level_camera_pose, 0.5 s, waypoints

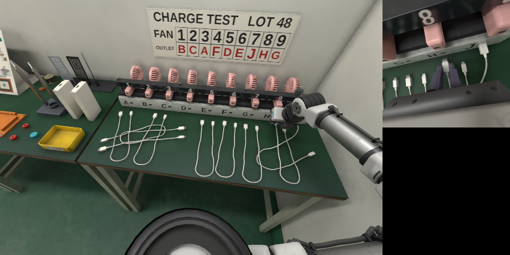R 359 524 489, 7 86 50, 99 0 -15, 15. Base. Camera 1344, 0 75 66, 100 0 0
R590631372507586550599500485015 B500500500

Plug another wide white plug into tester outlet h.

R590631373507586550599500485000
